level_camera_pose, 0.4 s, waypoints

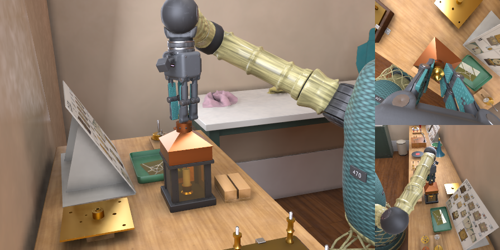R -18 227 876, -1 100 0, -62 0 78, 24. Camera 462, -1 28 96, 100 4 0
R495557469499600500438500578024

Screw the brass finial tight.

R495557469500600499519501598000
